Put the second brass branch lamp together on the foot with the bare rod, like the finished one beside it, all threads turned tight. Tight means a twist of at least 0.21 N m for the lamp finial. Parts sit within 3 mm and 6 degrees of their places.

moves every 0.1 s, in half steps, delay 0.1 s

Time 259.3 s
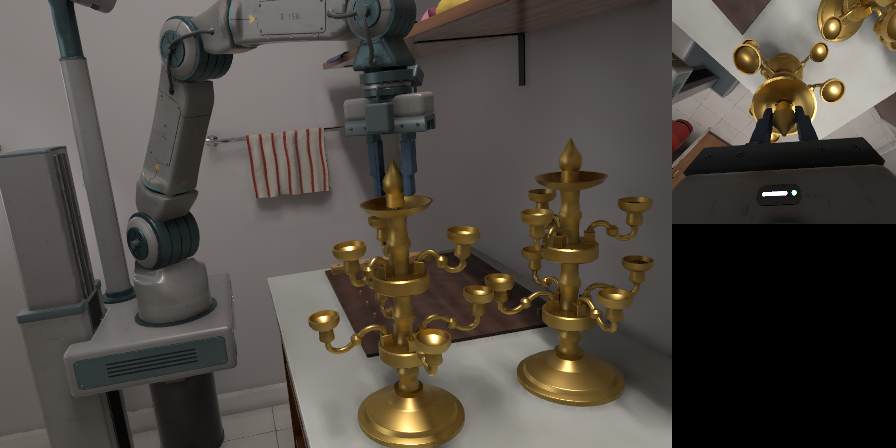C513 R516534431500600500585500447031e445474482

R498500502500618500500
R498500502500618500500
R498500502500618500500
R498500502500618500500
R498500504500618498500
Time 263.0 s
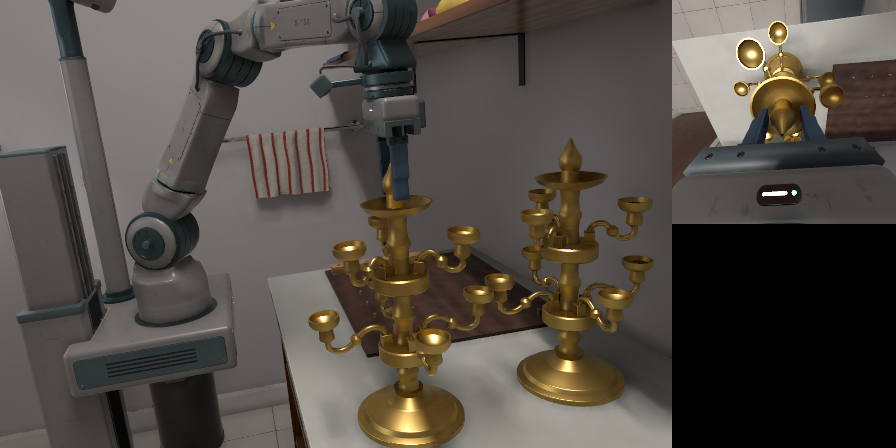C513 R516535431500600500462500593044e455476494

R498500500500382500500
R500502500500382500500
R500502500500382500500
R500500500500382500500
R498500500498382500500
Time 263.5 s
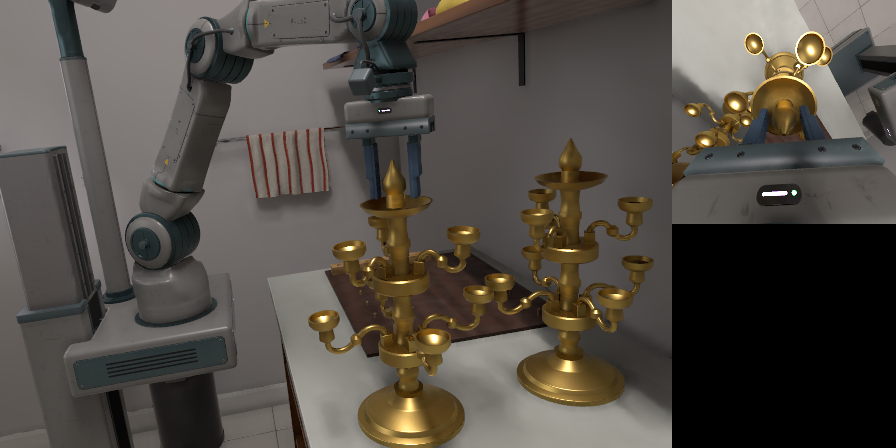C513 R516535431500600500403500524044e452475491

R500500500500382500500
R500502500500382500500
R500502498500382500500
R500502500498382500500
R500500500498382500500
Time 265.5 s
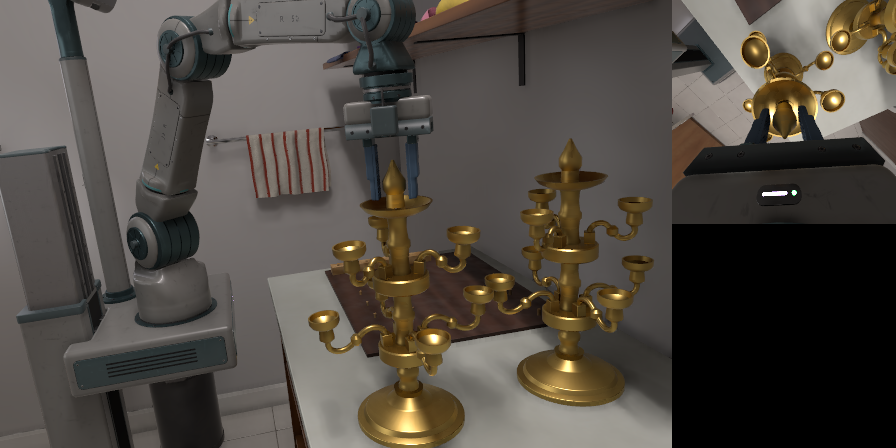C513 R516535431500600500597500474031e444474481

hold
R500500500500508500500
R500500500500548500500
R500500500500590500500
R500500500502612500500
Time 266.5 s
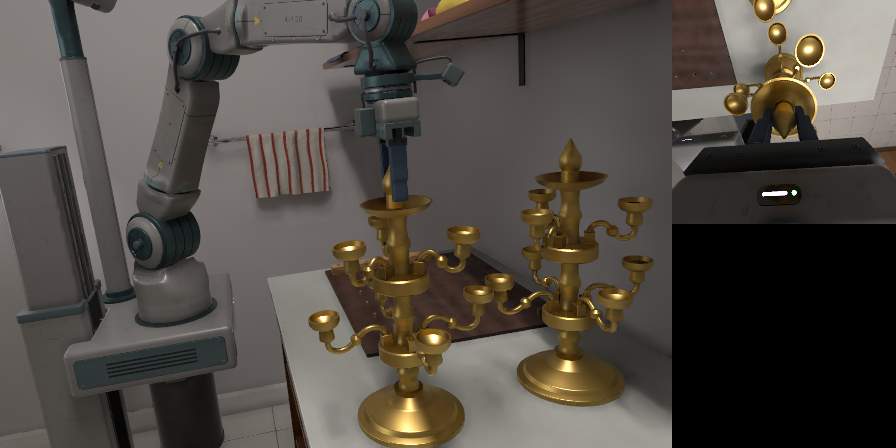C513 R517535430500600500496500400031e447474485

R498500504502618498500
R498500504502618498500
R498500504502618498500
R498500506502618500500
R500500506502618500500
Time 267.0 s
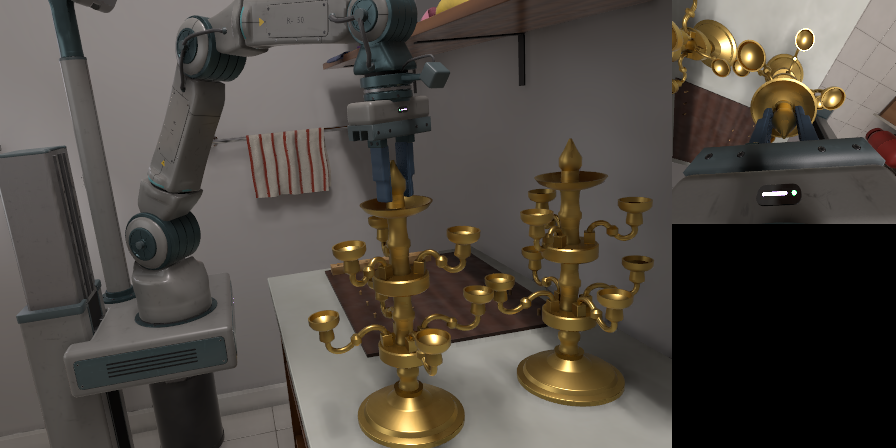C513 R516535430500600500418500443031e449474488

R500500506502618498500
R500500506502618498500
R500500506502618498500
R502500506500618498500
R502500506500618498500
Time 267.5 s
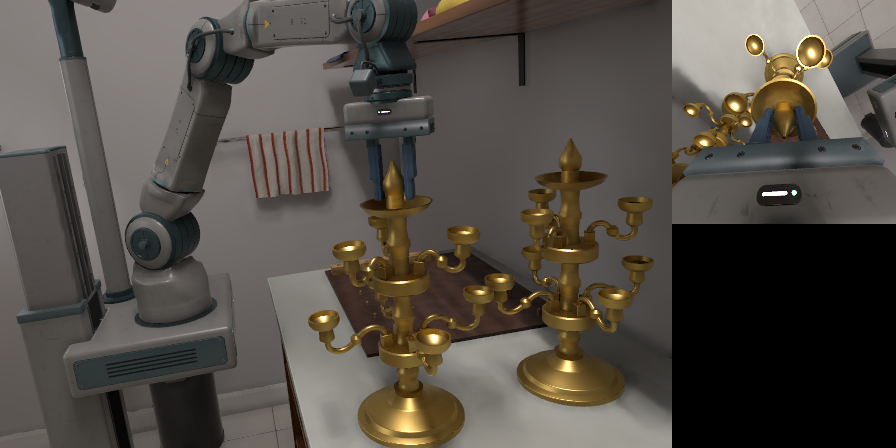C513 R516535430500600500414500552031e453475492

R502500506500618498500e508502510
R502500506500618498500
R504502506500618498500
R504502504500618500500
R504502504500618500500
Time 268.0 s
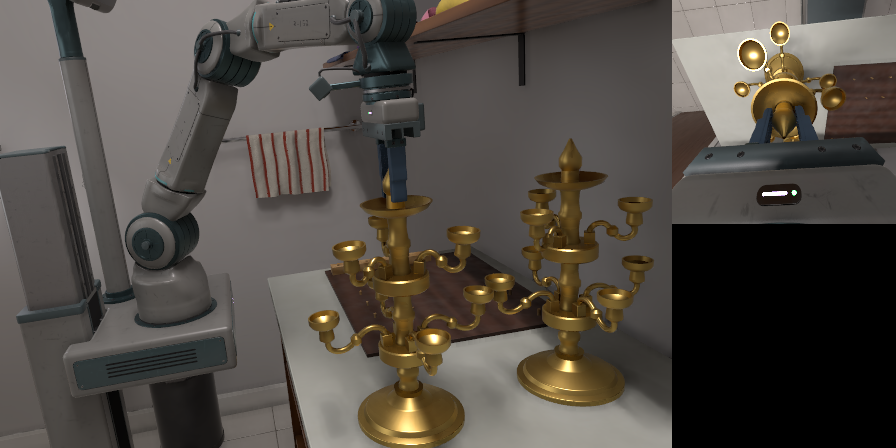C513 R516535430500600500501500600031e456477495

R504502504500610500500
R504502504500572500500
R504500504500530500500
hold
hold
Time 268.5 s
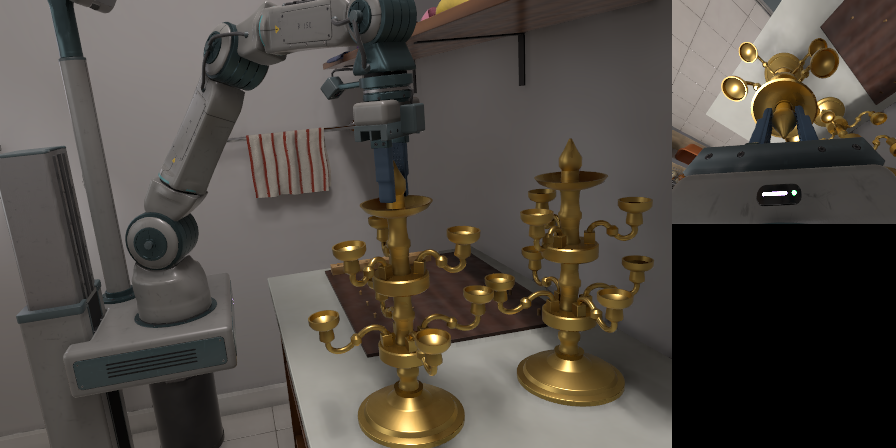C513 R516535430500600500552500585031e458478497

R504500504500498500513
hold
hold
hold
R500500498500492500500
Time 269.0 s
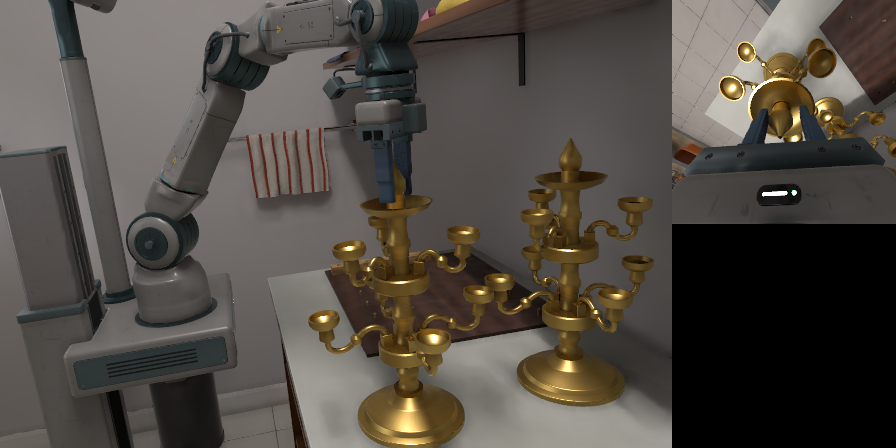C513 R517535431500600500551500586044e458478497

R500500500500454500500
R500500500500412500500
R498500500500386500500
R498500498500382500500
R500500500500382500500
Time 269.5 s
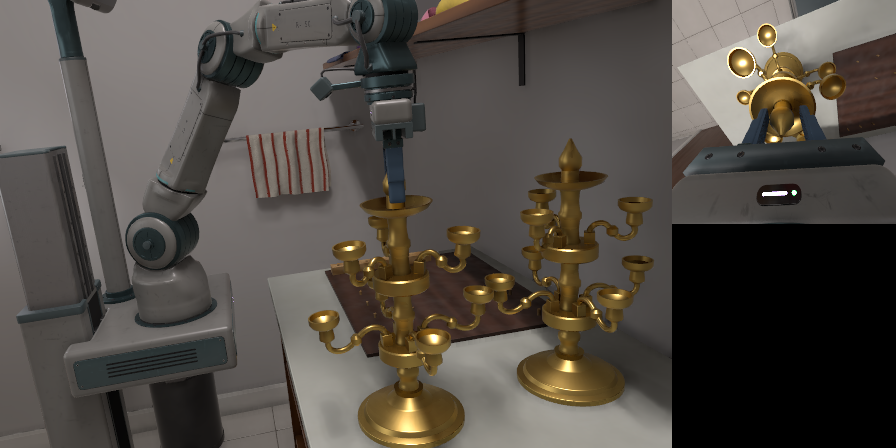C513 R516535431500600500482500598044e455476494

R500498500500382500500
R500500500500382500500
R500500500500382500500
R500500500500382500500
R500498500500380500500
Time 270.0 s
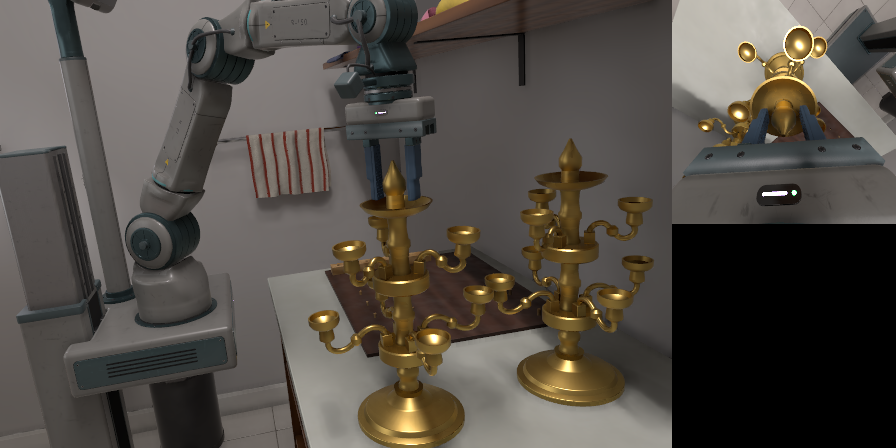C513 R516535431500600500410500544044e452475491

R500500500500380500500
R500500500500382500500
R500500500500382500500
R500500500498382500500
R500500500498382500500
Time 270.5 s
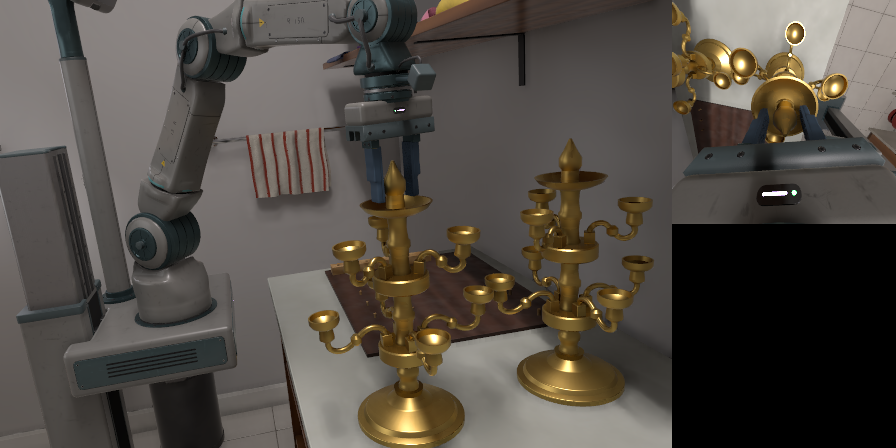C513 R517535431500600500423500436044e449474487

R498500500500382500500
R498498500500382500500
R500498498500382500500
R500500500498382500500
R500500500498382500500
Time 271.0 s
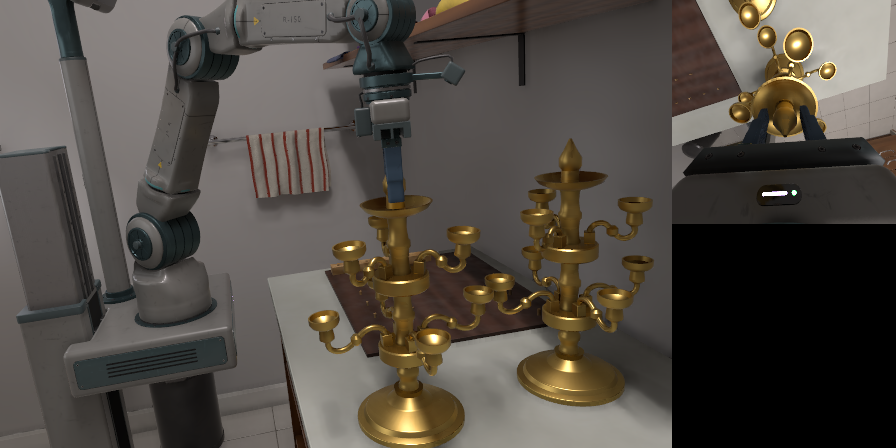C513 R516535431500600500506500400044e447474485

R500500500500382502500
R500500500500382502500
R500502500500382500500
R500500500500388498500
R498498500500428500500
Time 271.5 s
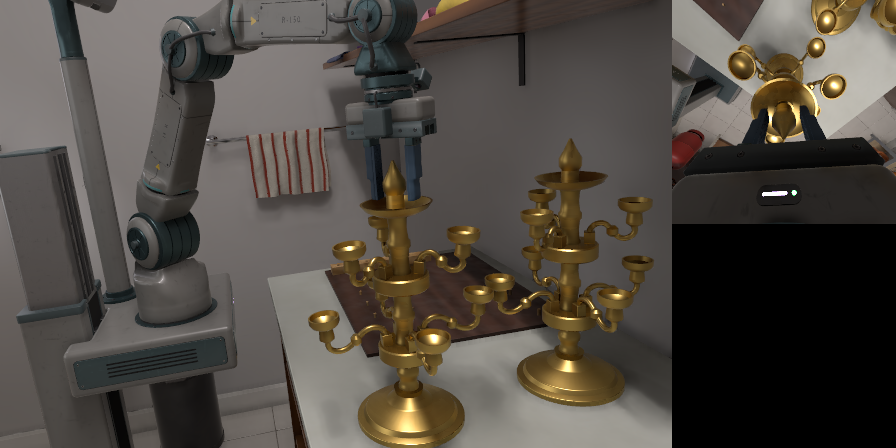C513 R516535431500600500593500462044e444474481

R500500500498470500500
hold
R500498502500500500500
R500500500
hold
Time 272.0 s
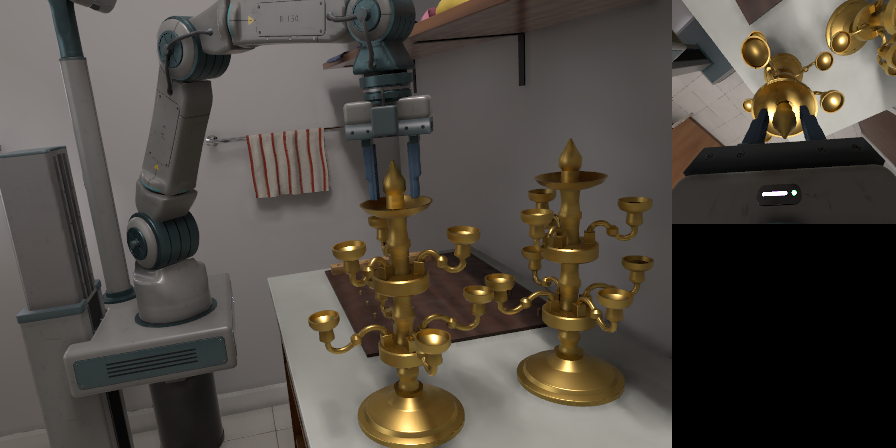C513 R516535431500600500597500475044e444474481

hold
hold
R500500500500500500460
R500500500500500500460
R500500500500500500469
hold
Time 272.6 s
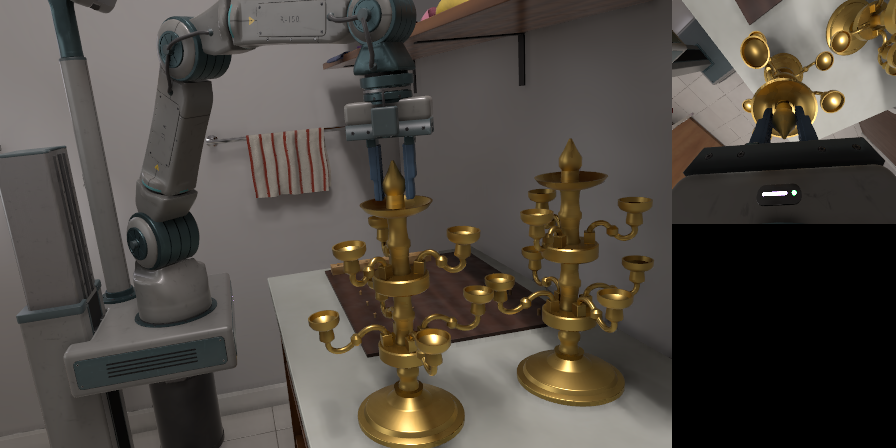C513 R516535431500600500597500475031e444474481

R500500500500524500500
R500500500500568500500
R500500500500604500500
R498500500500618500500
R498500502500618500500
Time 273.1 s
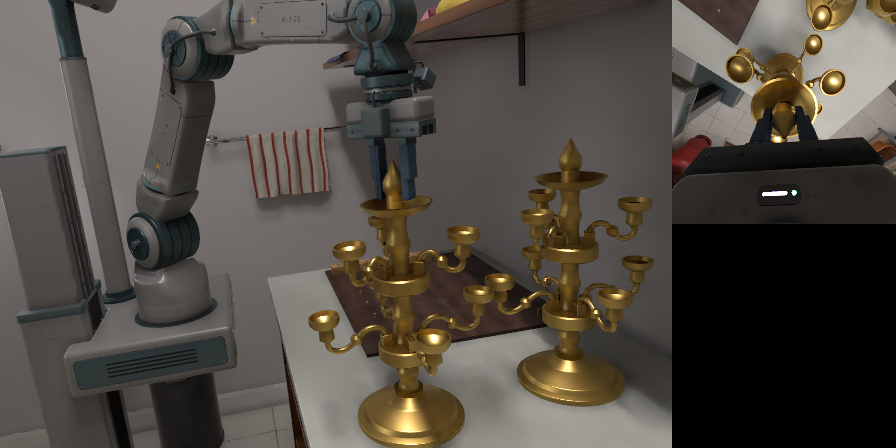C513 R517535431500600500565500424031e445474483

R498500502500618500500
R498500502500618500500
R498500502500618498500
R498500504500618498500
R498500504502620500500
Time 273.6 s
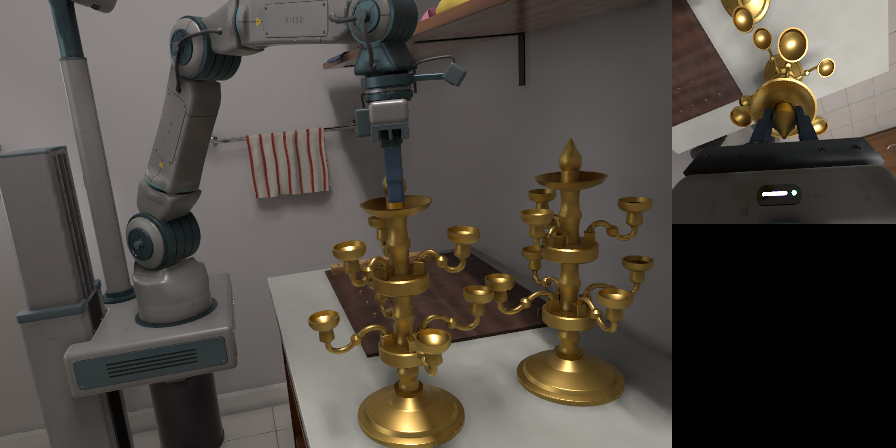C513 R517535430500600499467500406031e448474486

R498500506502618500500
R498500506502618500500
R498500506502618498500
R498500506502618498500
R500500506502618498500
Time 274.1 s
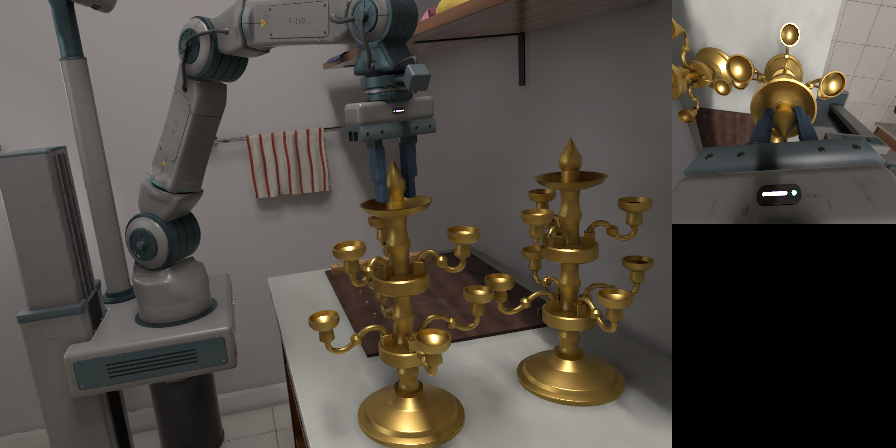C513 R516535430500600500402500481031e450475489

R500500506502618498500
R500500508500618498500
R502500508500618498500
R502500506500618498500
R502500506500618498500
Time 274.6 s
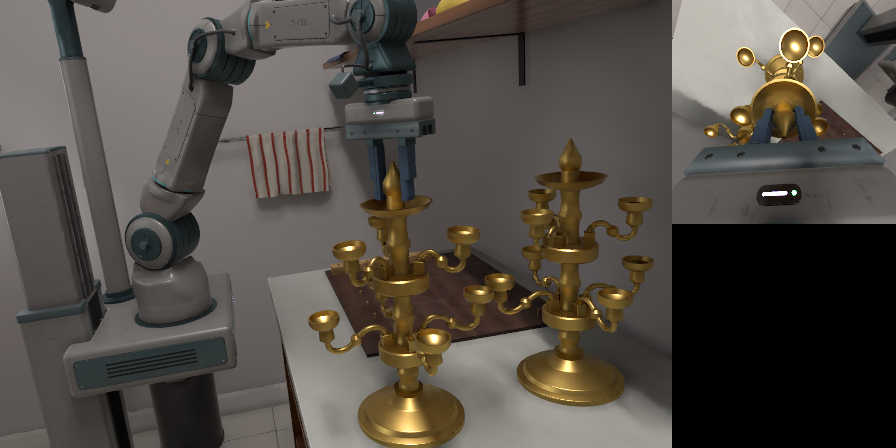C513 R516535430500600500426500568031e453475492

R504500506500618498500
R504500506500618498500
R504500506500618498500
R504500506500618498500
R504500504500594500500
